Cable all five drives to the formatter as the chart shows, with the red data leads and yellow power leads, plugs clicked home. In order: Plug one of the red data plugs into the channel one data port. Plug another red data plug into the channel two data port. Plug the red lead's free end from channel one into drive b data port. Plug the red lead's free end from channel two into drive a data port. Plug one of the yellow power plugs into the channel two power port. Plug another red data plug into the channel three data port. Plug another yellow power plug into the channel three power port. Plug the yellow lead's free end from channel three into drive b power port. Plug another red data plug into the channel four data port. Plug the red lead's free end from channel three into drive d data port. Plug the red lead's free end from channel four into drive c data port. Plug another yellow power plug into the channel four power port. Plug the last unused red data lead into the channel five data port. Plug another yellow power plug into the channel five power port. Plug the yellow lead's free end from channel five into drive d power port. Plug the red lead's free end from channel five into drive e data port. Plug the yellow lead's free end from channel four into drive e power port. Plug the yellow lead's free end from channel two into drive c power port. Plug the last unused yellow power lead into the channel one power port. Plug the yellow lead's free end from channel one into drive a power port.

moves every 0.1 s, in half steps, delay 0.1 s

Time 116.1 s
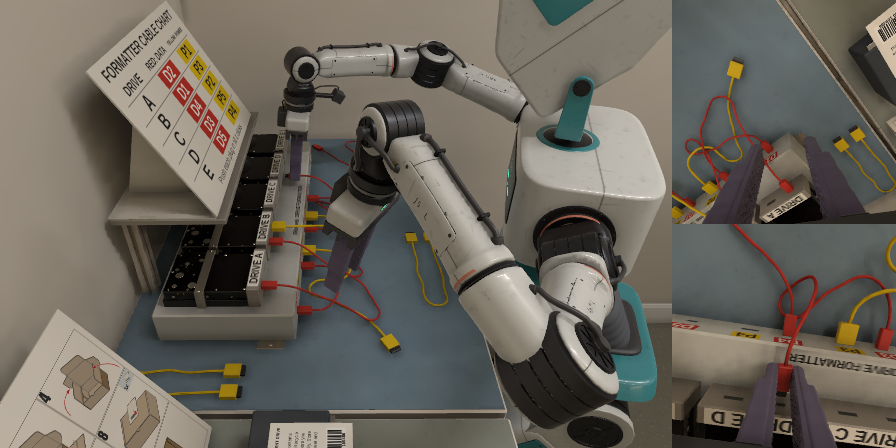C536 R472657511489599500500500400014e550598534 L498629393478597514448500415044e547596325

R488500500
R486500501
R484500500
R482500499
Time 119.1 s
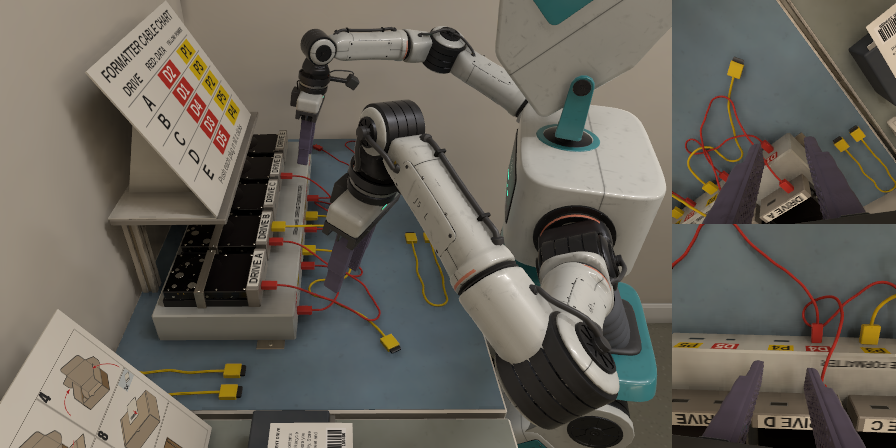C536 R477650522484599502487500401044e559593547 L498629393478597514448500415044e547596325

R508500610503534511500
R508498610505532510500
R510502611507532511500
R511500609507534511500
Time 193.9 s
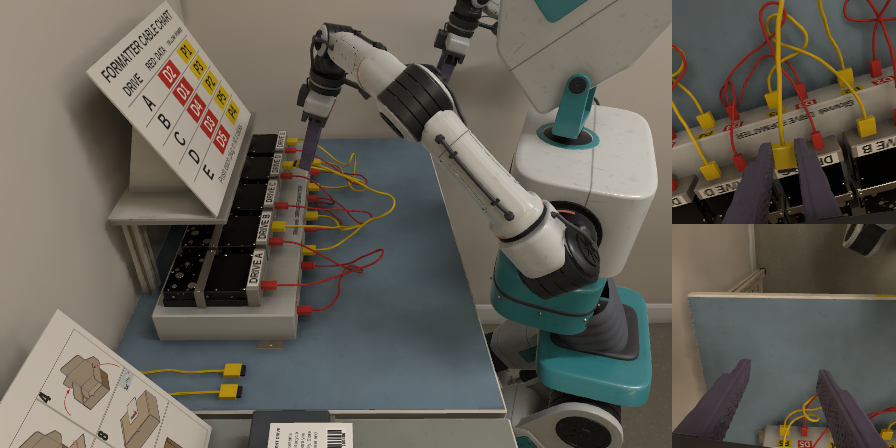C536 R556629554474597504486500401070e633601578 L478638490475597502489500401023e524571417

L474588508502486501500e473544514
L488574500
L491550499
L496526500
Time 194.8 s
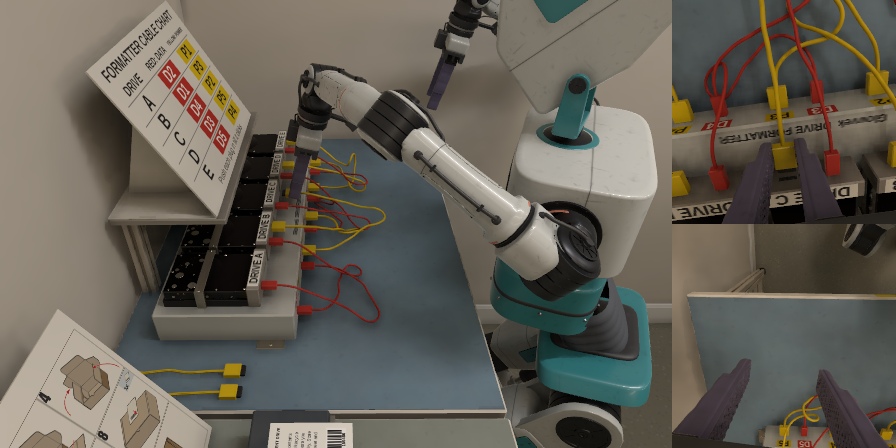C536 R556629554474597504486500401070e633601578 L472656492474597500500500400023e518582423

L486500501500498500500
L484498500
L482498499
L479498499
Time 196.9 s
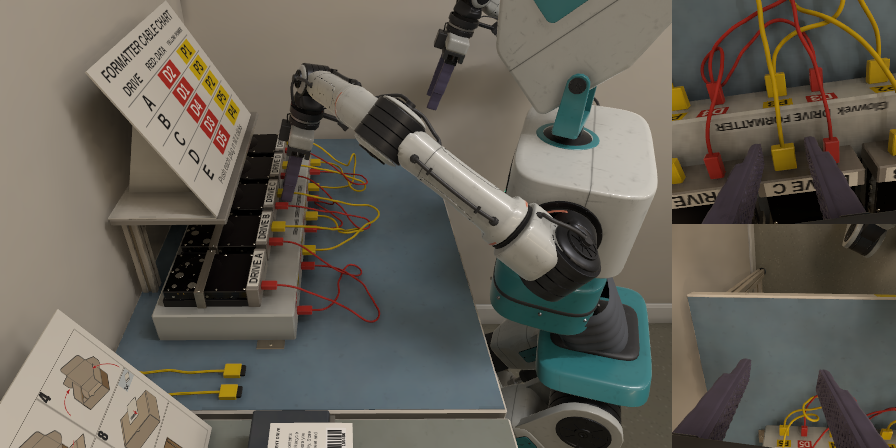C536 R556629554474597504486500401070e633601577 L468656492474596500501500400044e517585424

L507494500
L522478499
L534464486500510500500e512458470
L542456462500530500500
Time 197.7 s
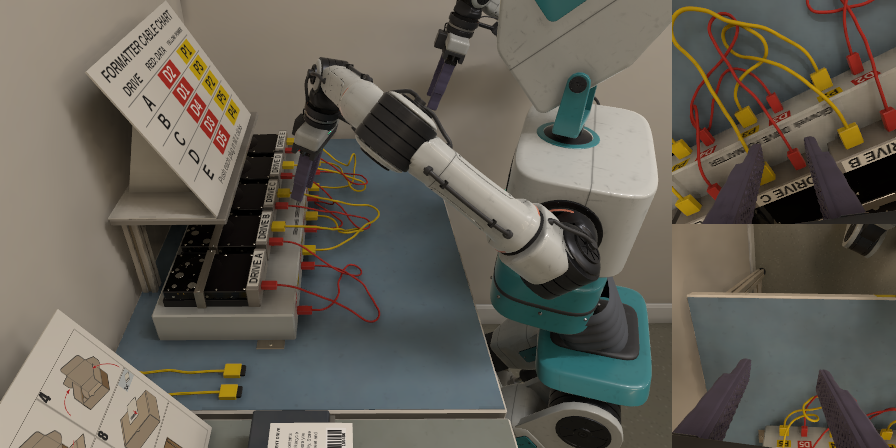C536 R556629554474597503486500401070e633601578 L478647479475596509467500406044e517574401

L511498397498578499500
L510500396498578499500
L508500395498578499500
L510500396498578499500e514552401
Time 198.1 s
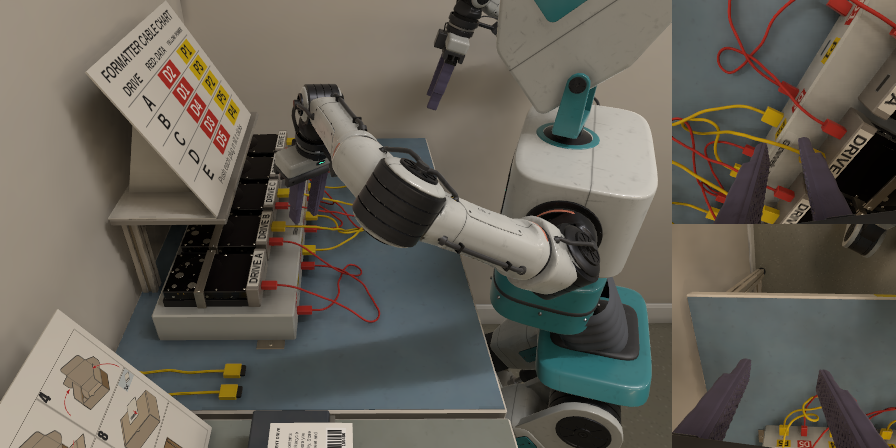C536 R556629554474597503486500401070e633601578 L480646457484596522420500439032e515580371

L510500396498578499500e519548415
L510498396498578499500e520546428
L508500395498578499500e519542441
L508500395498580499500
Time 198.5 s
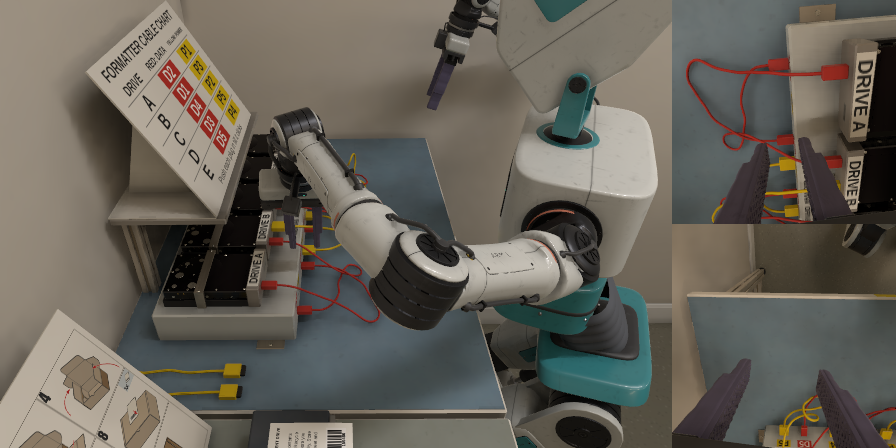C536 R556629554474597504486500401070e633601578 L482646431500596527400500501032e519591351

L506500398498580499500
L499504401497578501500
L479512408497578501500
L454524418498578499500e481504519
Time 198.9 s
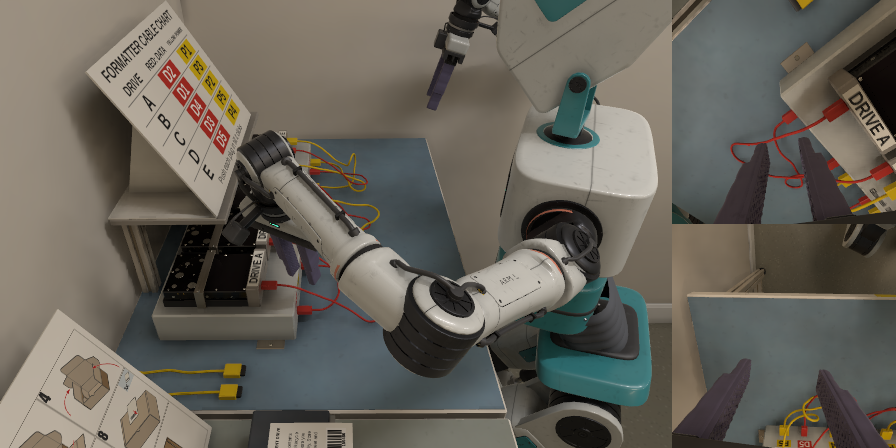C536 R556629554474597504486500401070e633601578 L482646410514596522418499557032e522599342

L431534432498578499500e468496541
L413542443497576501500e453498562
L407546448497574501500e446504577
L407544453497570501500
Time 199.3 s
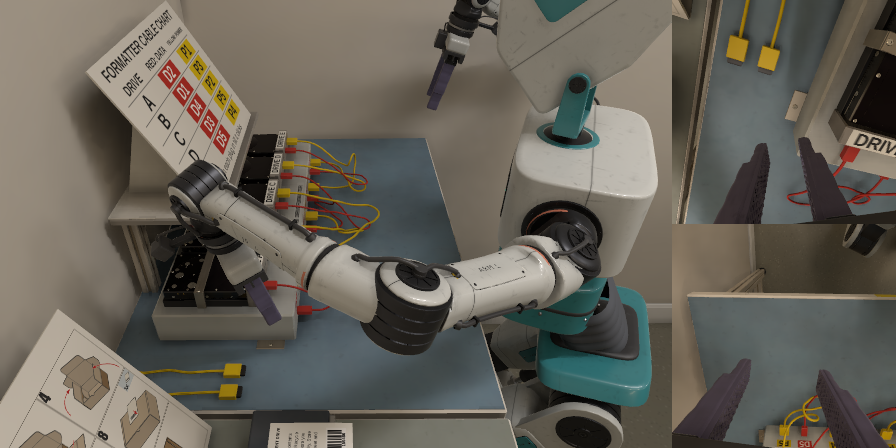C536 R556629554474597504486500401070e633601578 L469652397524596513456499590032e516600350

L422538459498558503500
L441530471498544503500
L463518480499528502500
L484508492
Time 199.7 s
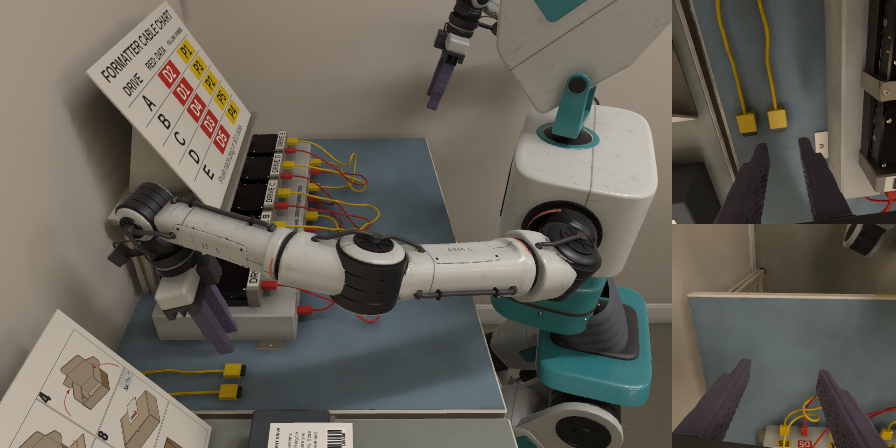C536 R556629554474597504486500401070e633601578 L453660389527596501498499600032e506603366

hold
hold
L500518500499498502500
L501538498499496502500
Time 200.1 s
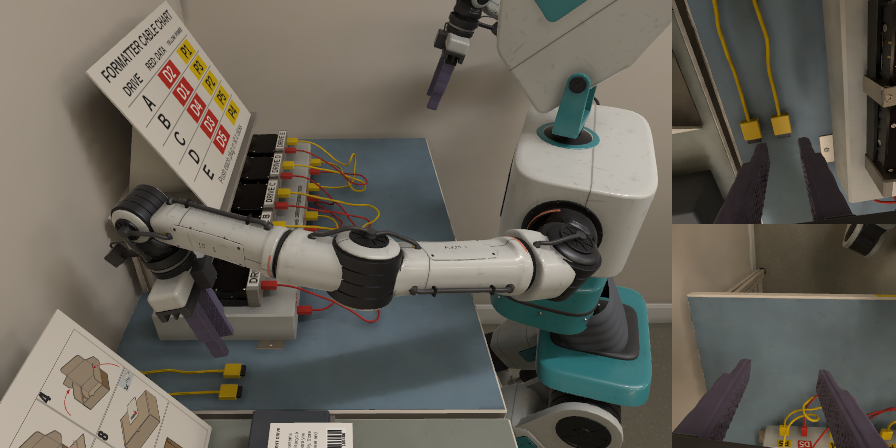C536 R556629554474597504486500401070e633601578 L451661388526597500503499600032e505604369

L502558497500496500500
L503568499500496500500
L502560501500496500500e502516489
L501542498
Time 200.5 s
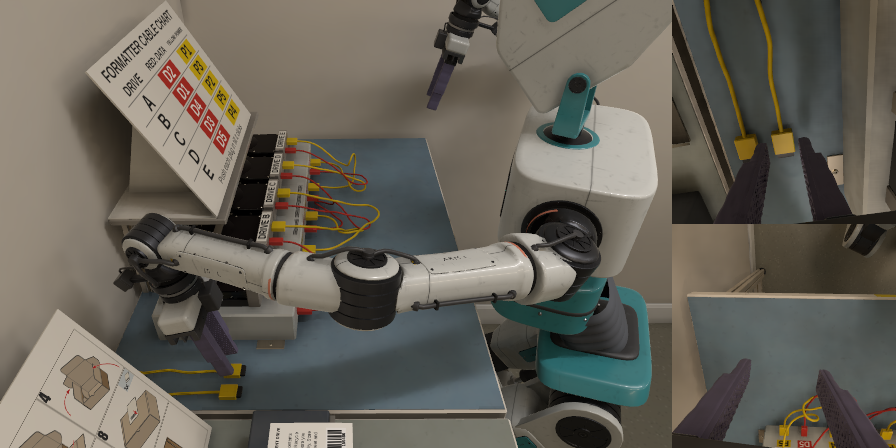C536 R556629554474597504486500401070e633601578 L451674388526597500500500600032e506609365

L500520500
hold
hold
L500500500499500502468
hold
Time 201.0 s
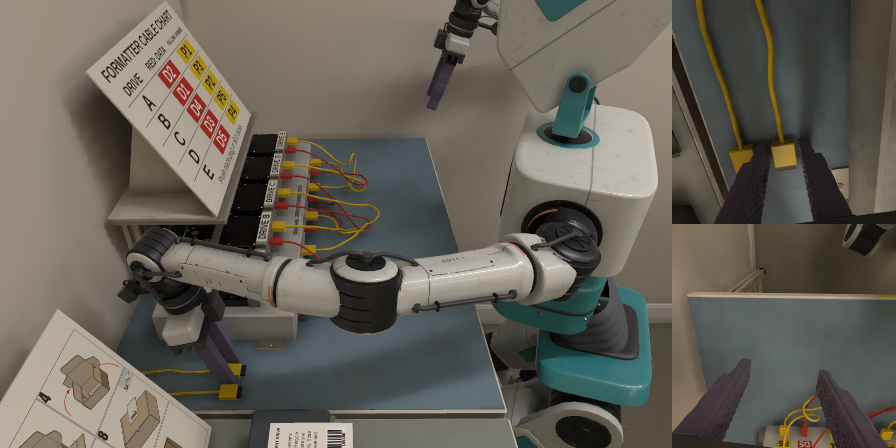C536 R556629554474597504486500401070e633601578 L451678388526597500500500600032e506610365

L500500500500500500500
hold
L500500500
hold
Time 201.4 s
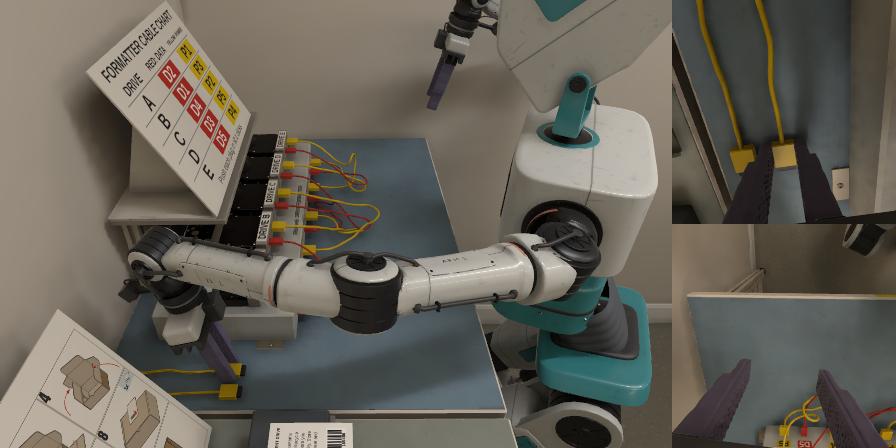C536 R556629554474597504486500401070e633601578 L451678388526597500500500600023e506610364

hold
hold
L502480501
L509460501500498500500
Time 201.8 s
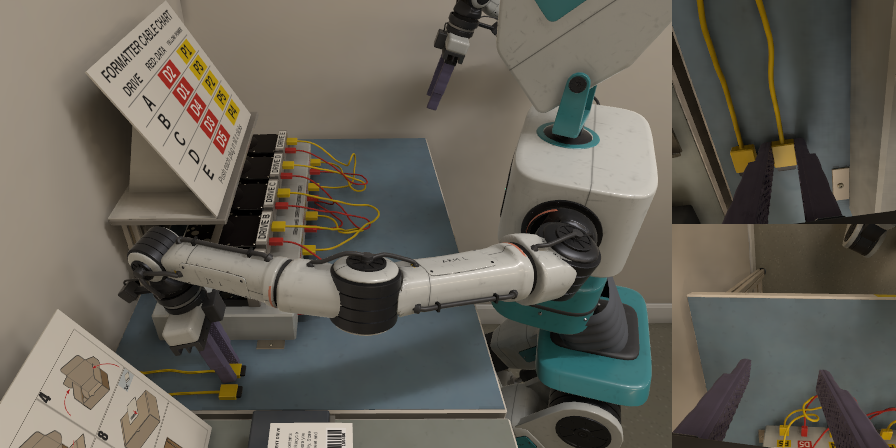C536 R556629554474597504486500401070e633601578 L451678387526597500500500600023e506610364

L540454503500486500500
L572460504500476500500
L597472505501468498500
L612484508502462497500e566504407
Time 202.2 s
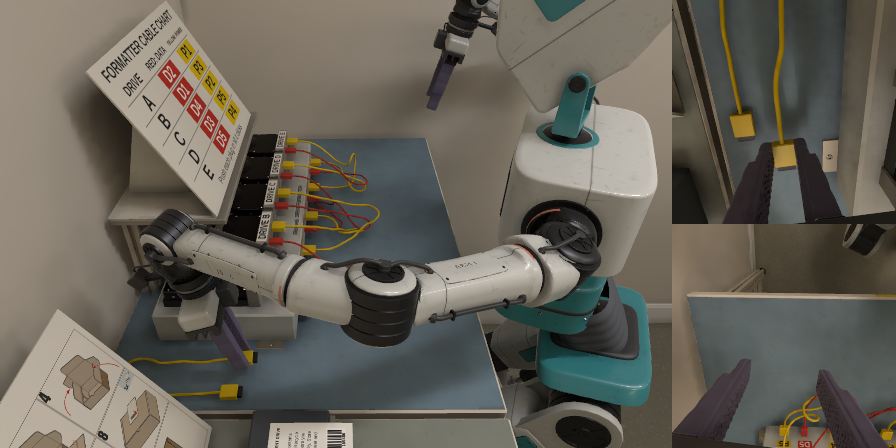C536 R556629554474597504486500401070e633601578 L460669388524597502490500600023e511606354

L617490508502460497500e569516413
L620492507500460496500e571526422
L620492507500462496500e569532432
L619492509500462496500
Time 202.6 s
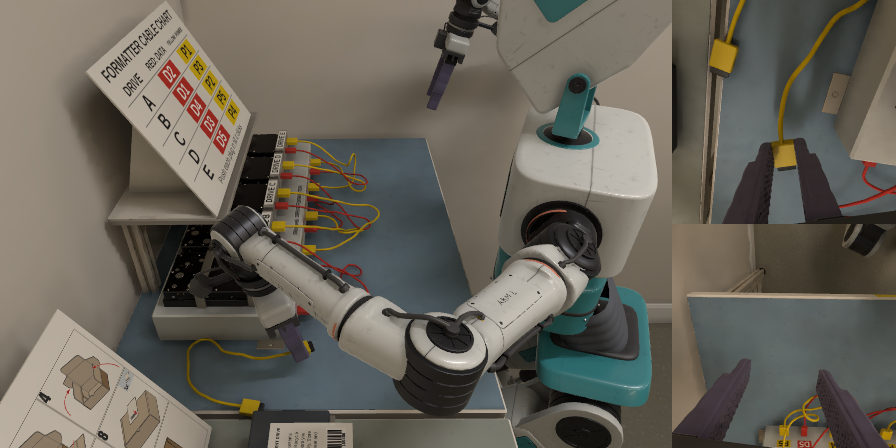C536 R556629554474597504486500401070e633601578 L484667389522597509462500593023e526609335

L617492508499460497500
L616492510499458497500
L607488516502448497500
L589486524502438497500
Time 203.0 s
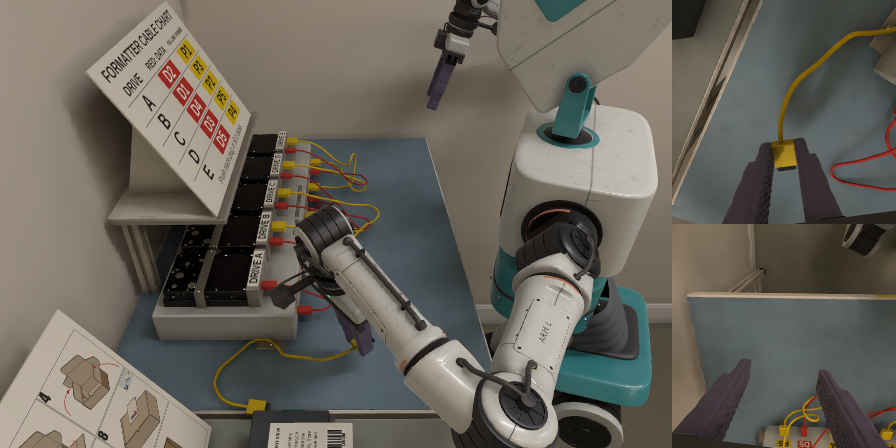C536 R556629554474597504486500401070e633601578 L509665391518597516436499577023e541619323

L551484531500430496500
L512484538500424496500
L481484542499424497500
L464484544501424498500
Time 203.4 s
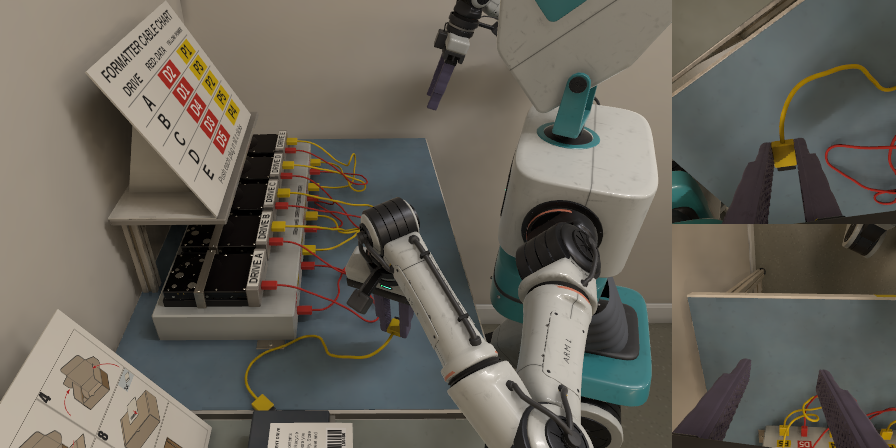C536 R556629554474597504486500401070e633601578 L521661398509597524407500536023e548624320

L459482545500424500500
L457482544500424500500
L457482544502422501500
L458484542502422501500e460450532
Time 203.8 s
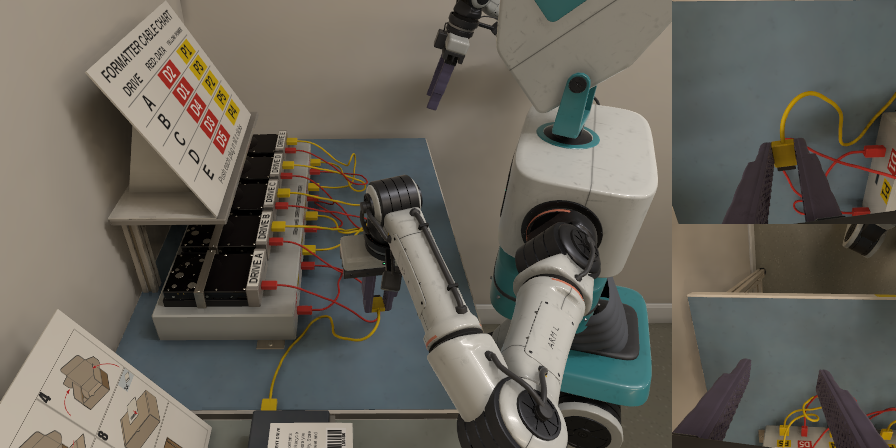C536 R556629554474597504486500401070e633601578 L514658406497597524401500487023e540617324

L458484542500424500500
L458482542500424500500
L457484544502424501500
L457482544502422501500
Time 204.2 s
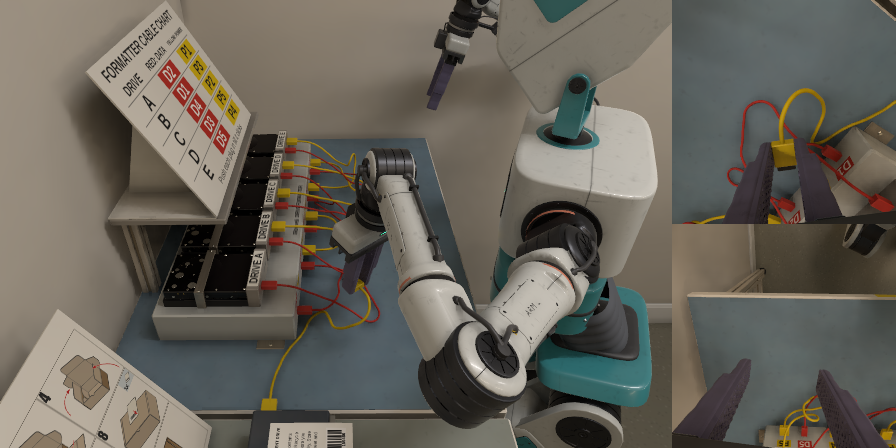C536 R556629554474597504486500401070e633601578 L503654417483597517429500429023e530605333

L460482543500422500500
L461490542500426500500e462444573
L466522533502440501500
L474556524501456503500
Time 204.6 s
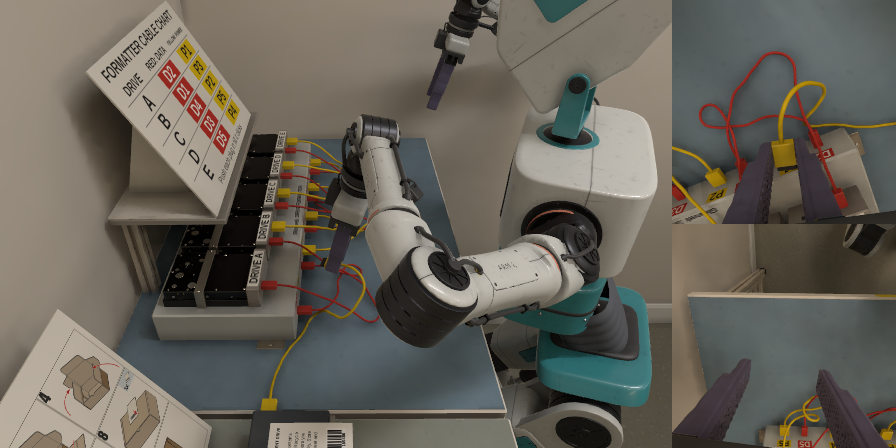C536 R556629554474597504486500401070e633601578 L494651426476597505479500402023e520592349

L481582512501476503500
L485588505
L481568500e489524498
L478544498e495512501
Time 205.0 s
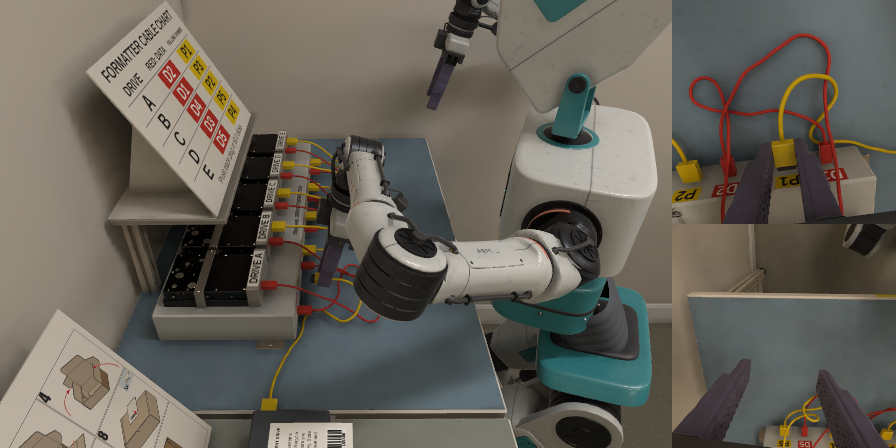C536 R556629554474597504486500401070e633601578 L490666430474597499500500400023e514595356

L485520498e497508501
L496506500
L500500500500500500500
hold
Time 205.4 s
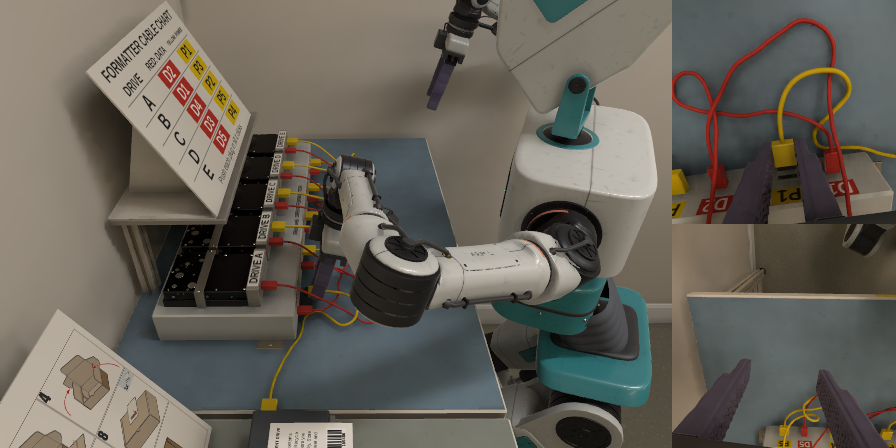C536 R556629554474597504486500401070e633601578 L486672430474597500500500400023e513597356

L500500500
L493498500
L487498502
L486500501
L484500500
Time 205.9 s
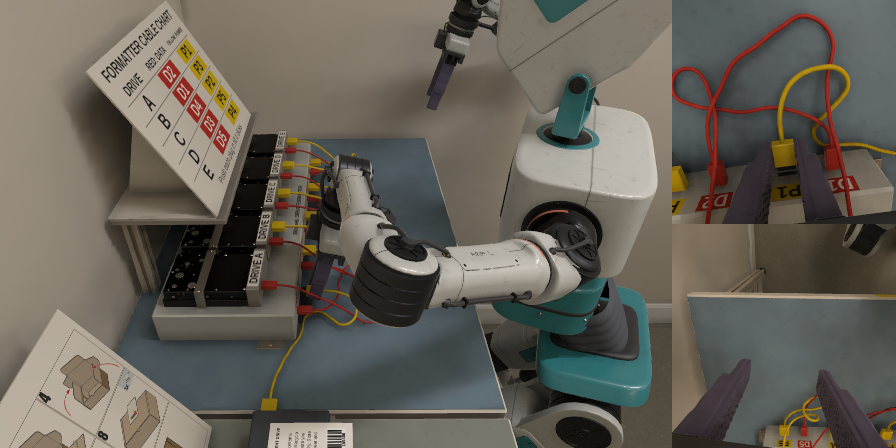C536 R556629554474597504486500401070e633601578 L485672430474597500500500400023e513597356

L482500499
L479500499
L475500499501498503500
L471500498
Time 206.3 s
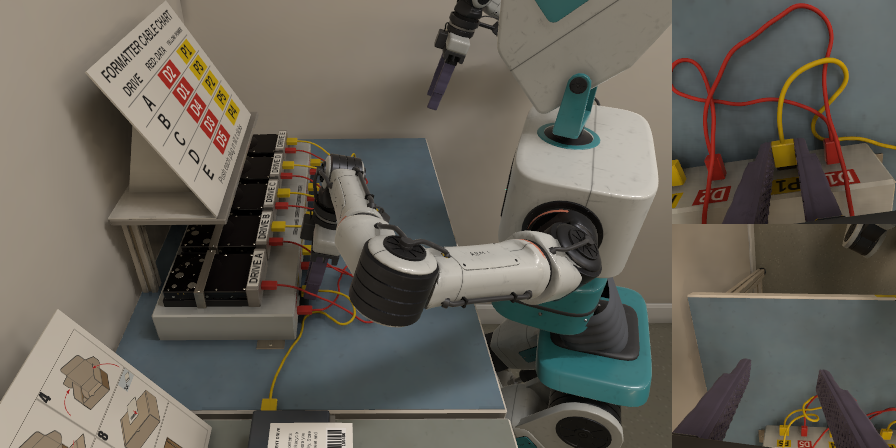C536 R556629554474597504486500401070e633601578 L483672430476597500500500400023e513597357

L472500499
hold
L488500500
L496500500
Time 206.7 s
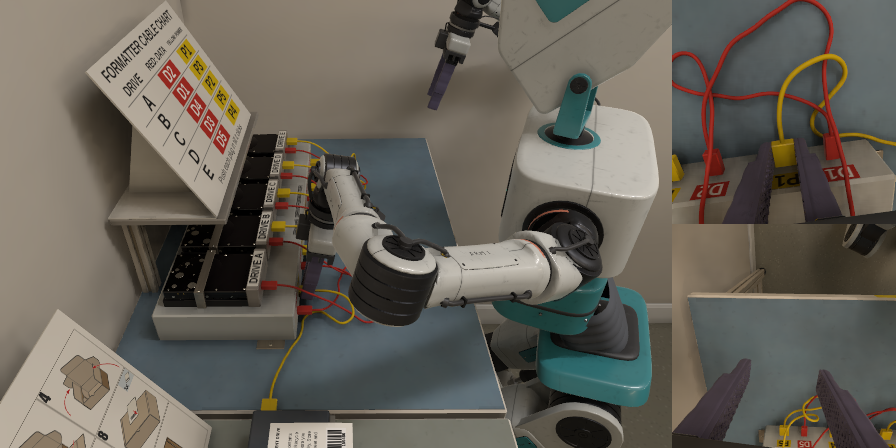C536 R556629554474597504486500401070e633601578 L482672430477597500500500400023e512597357

L500500500
L504500500
hold
hold
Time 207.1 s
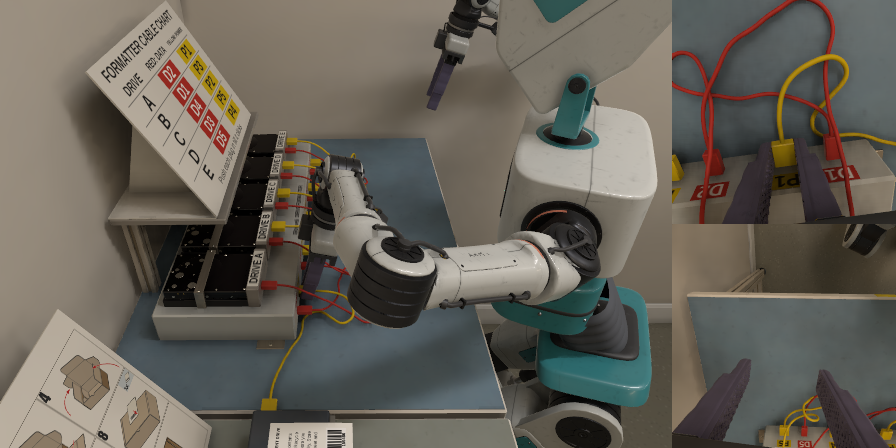C536 R556629554474597504486500401070e633601578 L482672430475597500500500400023e513597356

hold
L504498500500500500521
hold
hold
L505498499499500497500
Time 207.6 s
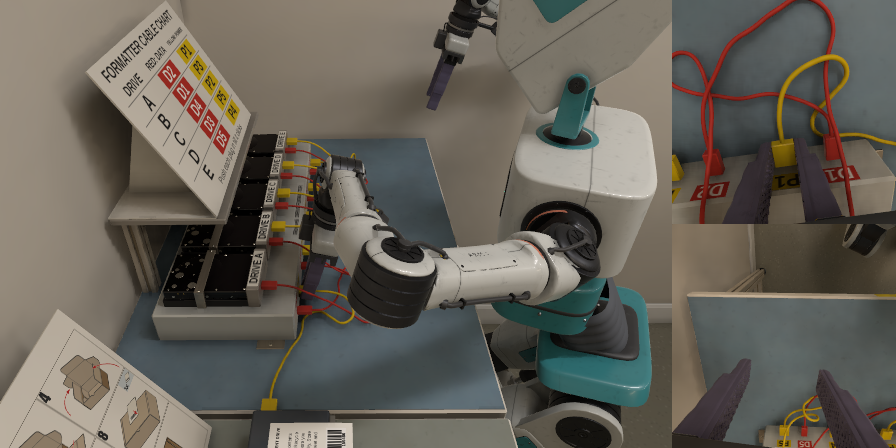C536 R556629554474597504486500401070e633601578 L482672430474596500500500400023e513597356

hold
L502500501
L502490501
L504472500
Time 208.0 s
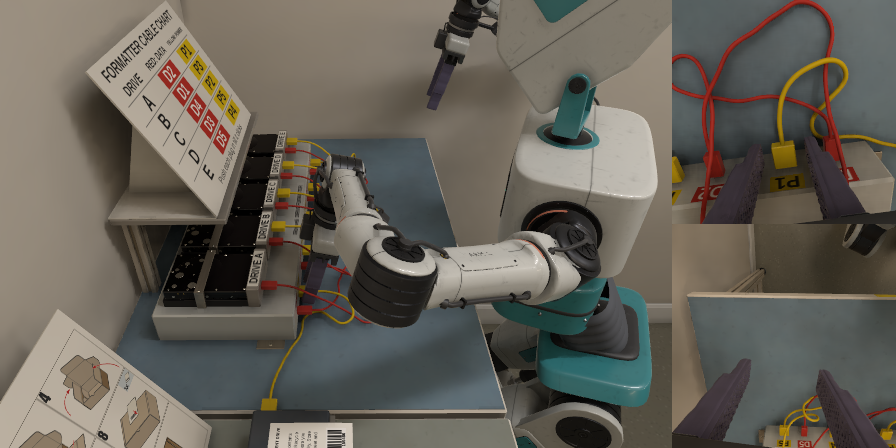C536 R556629554474597504486500401070e633601578 L483672430475597500500500400044e513597356

L509446501e512476496
L512420500e516466496
L508412484500488500488e520468491
L499422455500466500500e523476481
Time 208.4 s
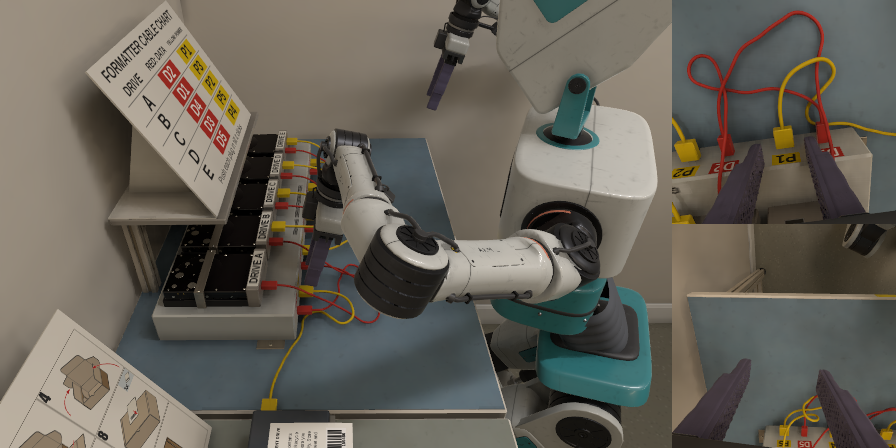C536 R556629554474597504486500401070e633601578 L484658429474597500501500400044e515593356

L488448427500446500500
L480478410498432499500
L474496400498424499500
L473500399497424501500
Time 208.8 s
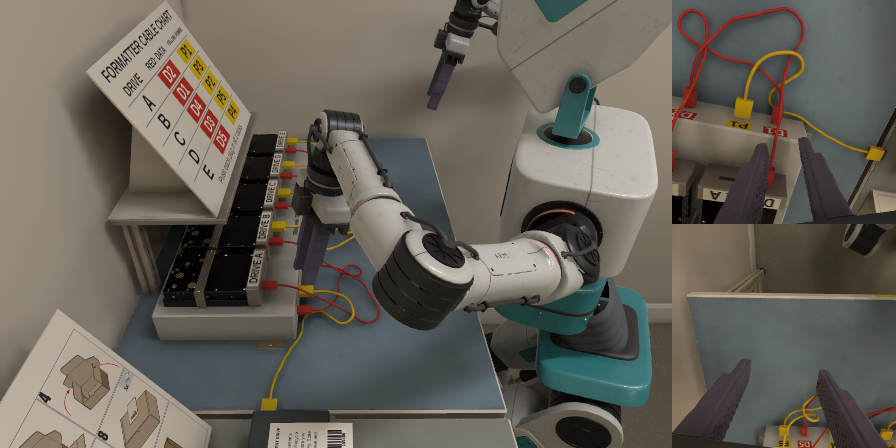C536 R556629554474597504486500401070e633601578 L481649413477597490543500410032e520591350

L474500400497424501500e517512473
L474502400497424501500e517508475
L471502401499424502500
L471502401499424502500
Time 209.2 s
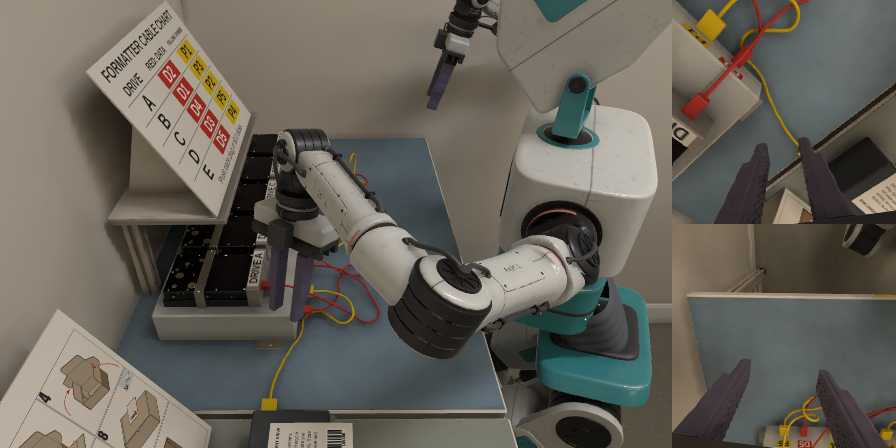C536 R556629554474597504486500401070e633601578 L475649391487597478586500448032e524594343

L475516407498430499500
L478540421498440499500
L487554445497458501500
L492552474499482502500
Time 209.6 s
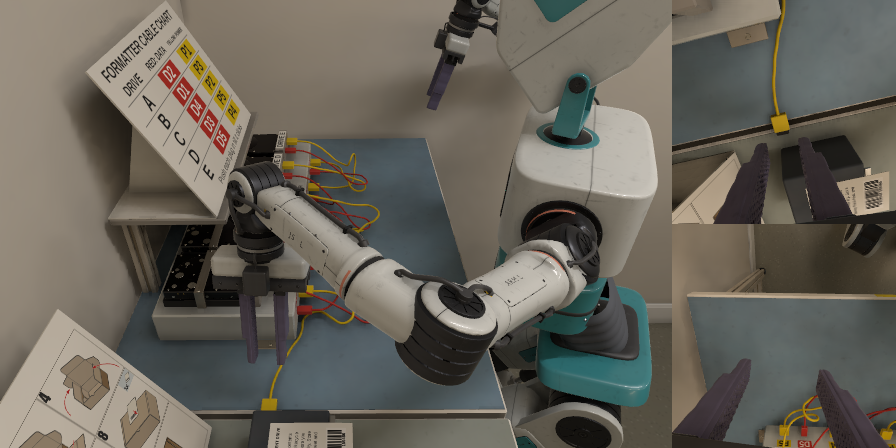C536 R556629554474597504486500401070e633601578 L470655372500597475600499496032e525599339

L499536495
L499516502
hold
hold
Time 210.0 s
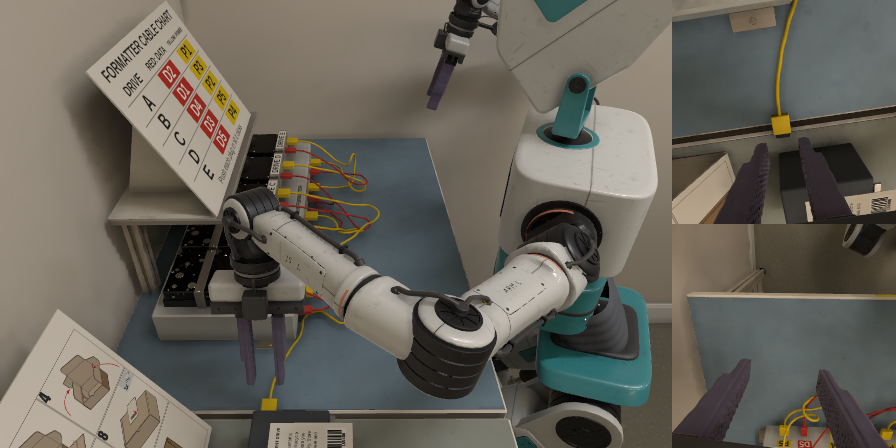C536 R556629554474597504486500401070e633601578 L470661370500597474600500500032e525602338

L500500500500500500500
L500510500
L500526500e501502498
L498546499e503508495
L499562497502500501500e501516494
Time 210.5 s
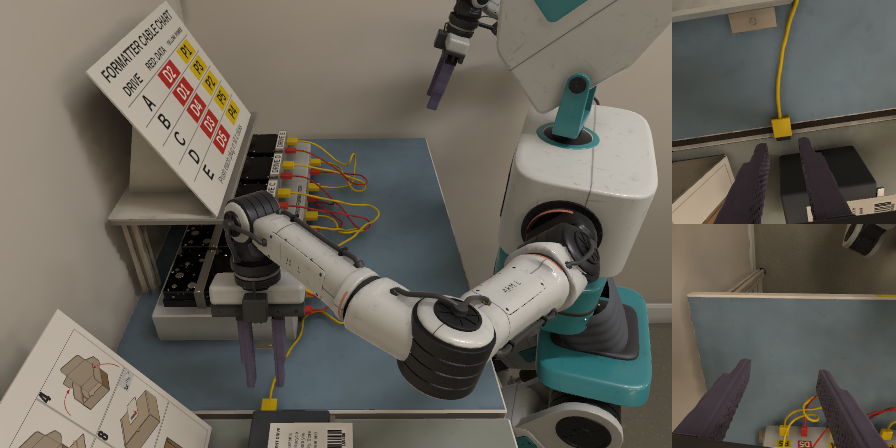C536 R556629554474597504486500401070e633601578 L470663371500597474600500500032e525603338

L499566497503500499500e500524493
L498552499e499524495
L500532500e501518494
hold
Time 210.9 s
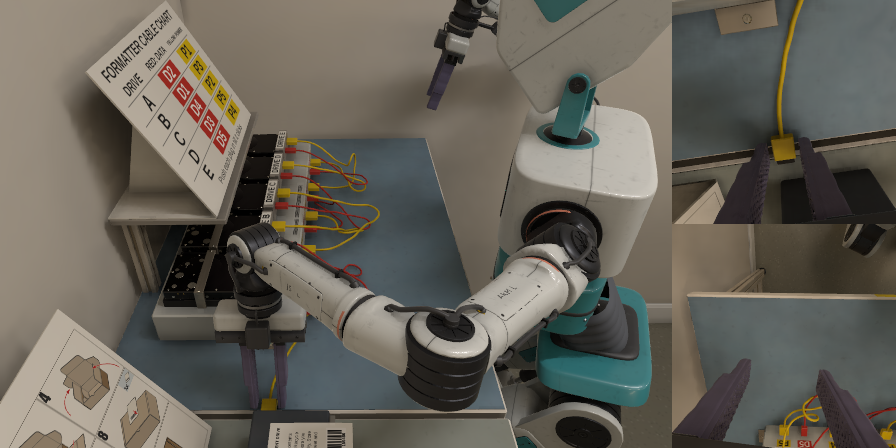C536 R556629554474597504486500401070e633601578 L469676370501597475600499500032e525607337

hold
hold
L500500500500500500468
hold
hold
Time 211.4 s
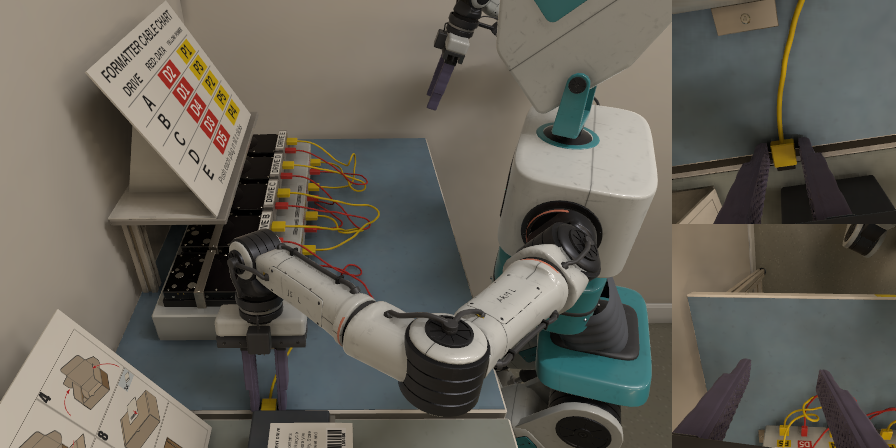C536 R556629554474597504486500401070e633601578 L469678370500597476600500500032e525608336

hold
hold
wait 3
L500480500
L505456503500504500500
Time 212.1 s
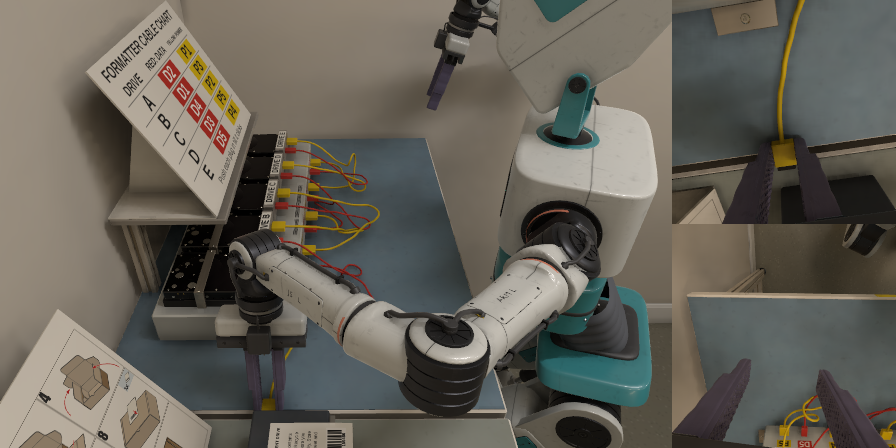C536 R556629554474597504486500401070e633601578 L469678370500597476600500500023e525608336

L523434516500516500500
L545424530500530500500
L569430544500544500500
L585442556498556499500
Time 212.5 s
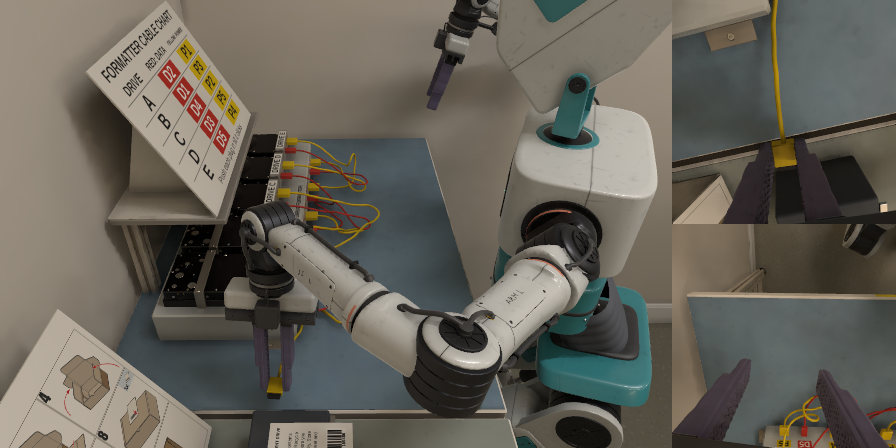C536 R556629554474597504486500401070e633601578 L474665373496597476599501488023e527606334

L589450566498562499500
L582454573499566497500e503472507
L555462587499574497500e488458523
L525470602499578497500e472452542
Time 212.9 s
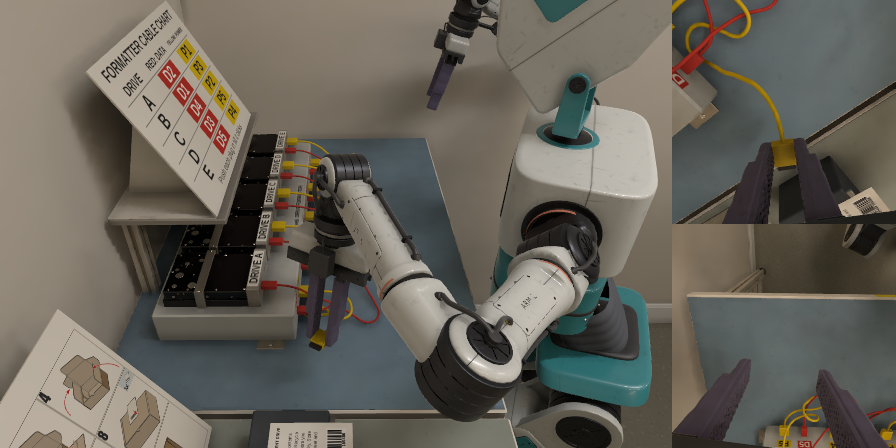C536 R556629554474597504486500401070e633601578 L492653387485597479584501445023e530604333

L489484610499576497500e461452556
L462494613501572498500e459460564
L446500612501570498500e458472566
L439504608502566501500e459484564
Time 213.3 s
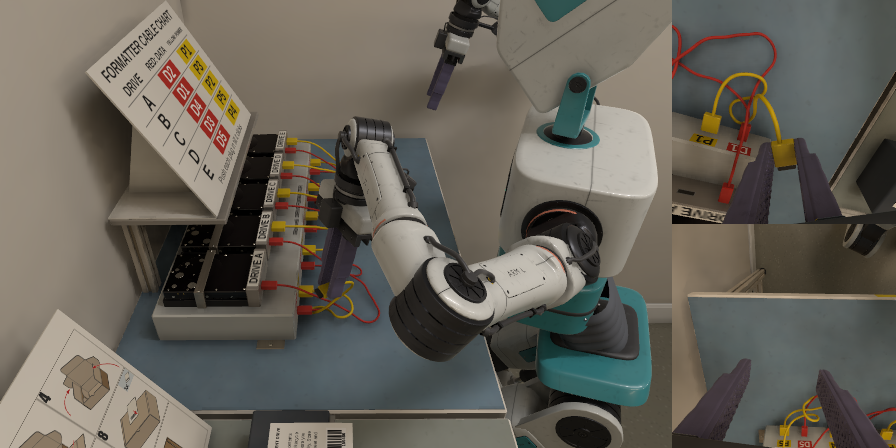C536 R556629554474597504486500401070e633601578 L492649410477597488541499409023e523593344

L428518587503552502500e463498553
L423532561503538502500e469512540
L434536532502520501500e477516526
L452530513e487512513
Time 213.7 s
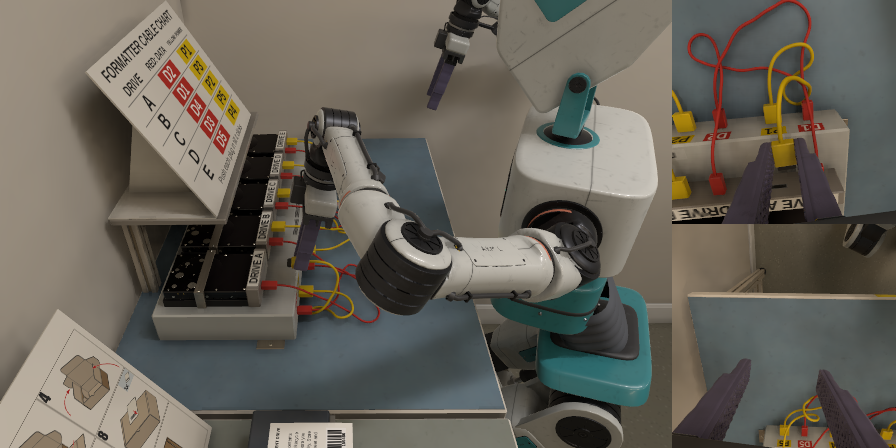C536 R556629554474597504486500401070e633601578 L478652428475597498503499400023e515592357

L475518503
L490506501
hold
hold
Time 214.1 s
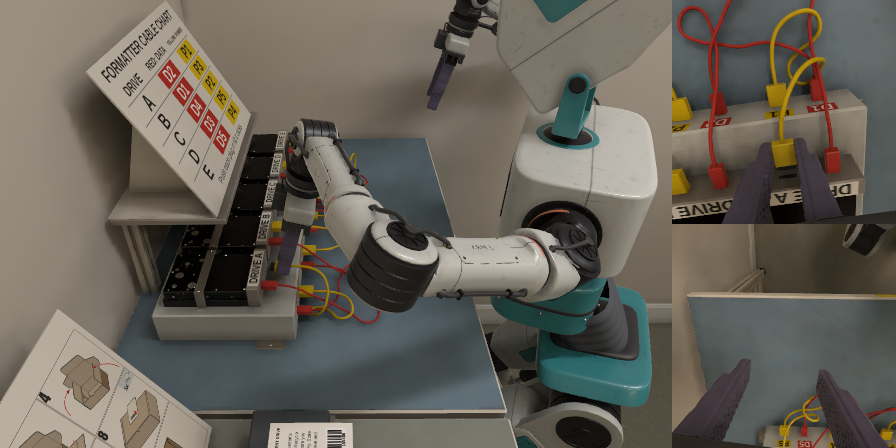C536 R556629554474597504486500401070e633601578 L471656430474597499500500400023e513594359

hold
L494500499500502500500
L487500499
L484500500
L483500501
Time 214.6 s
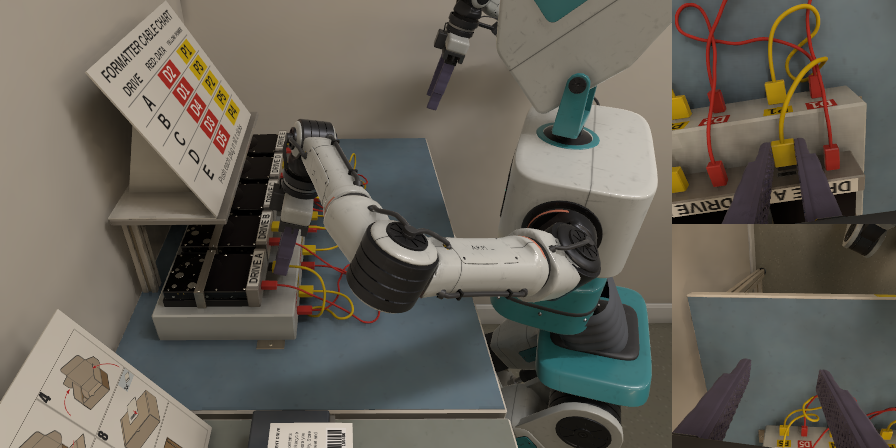C536 R556629554474597504486500401070e633601578 L470656430474597500499500400023e513594359

L483500501
L481500500
L474500501
L469500500
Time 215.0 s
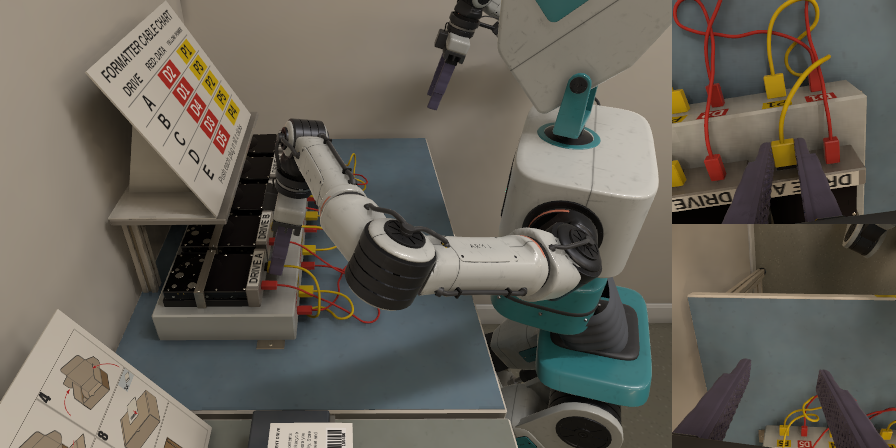C536 R556629554474597504486500401070e633601578 L468656430475597499499499400023e512594360

L472500499501500505500
L482500499
L488500500
L496500500
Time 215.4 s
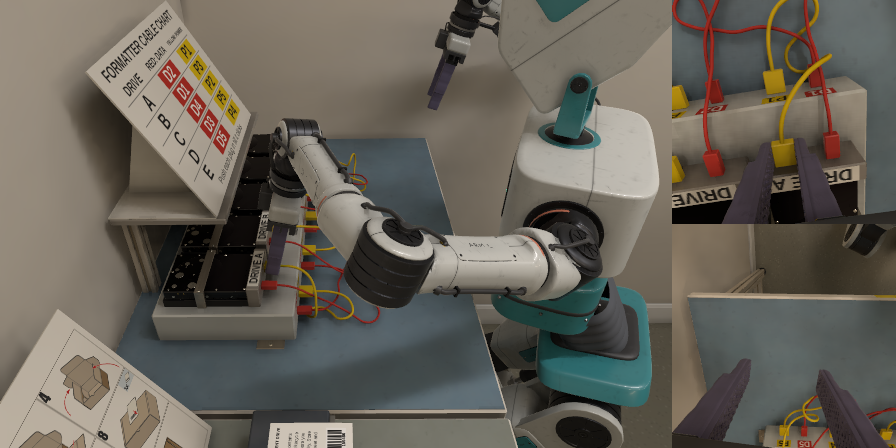C536 R556629554474596504486500401070e633601578 L467656430477597500499499400023e512595361

L503500499
L505500499
hold
hold
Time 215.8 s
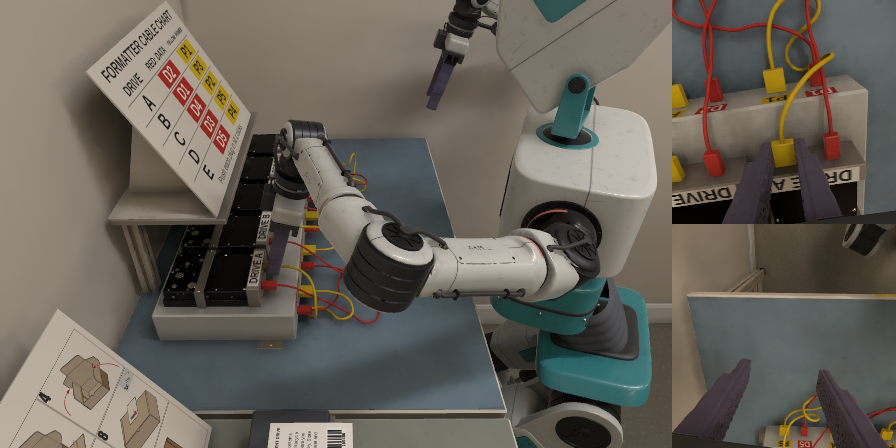C536 R556629554474597504486500401070e633601578 L467656430474596500499500400023e512595360

L504500500498500499521
hold
hold
L504498500
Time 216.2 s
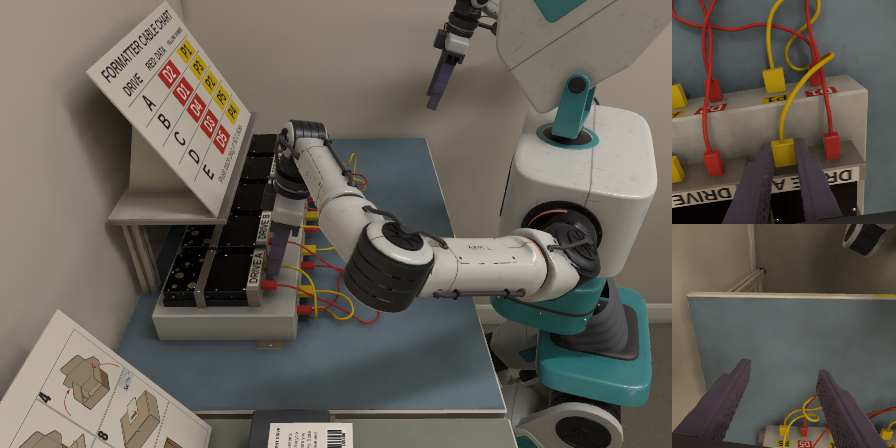C536 R556629554474597504486500401070e633601578 L467656430474596500499499400029e512595360

L504496500
L514486499
L530472497500502500500
L550454484501514498500e524484468
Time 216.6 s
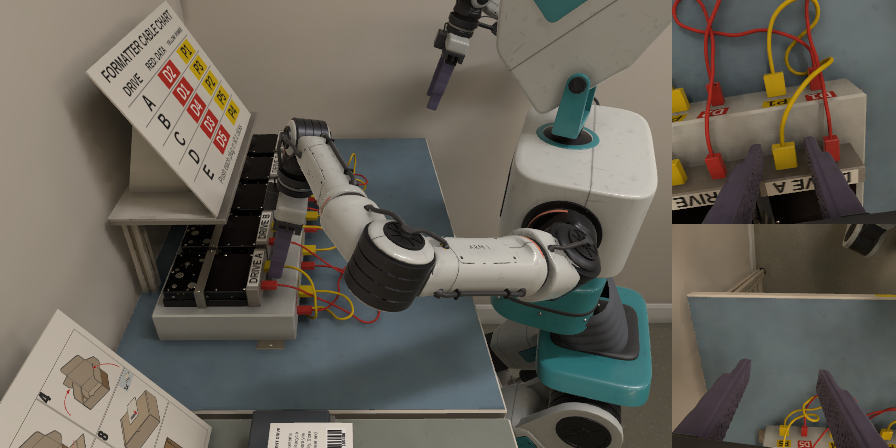C536 R556629554474597504486500401070e633601578 L469655430474597500499499400044e512594360

L562442467501526498500
L564434445500542500500
L562434430500556500526
L556438427499558497500
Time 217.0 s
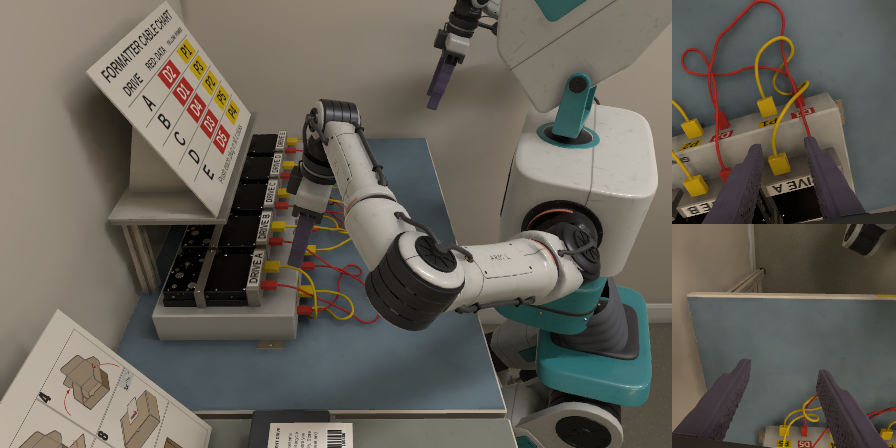C536 R556629554474597504486500401070e633601578 L481643423474596505480500402044e519593349

L553444432499554497500
L541456448499544497500
L529470464498530499500
L514486481498516499500
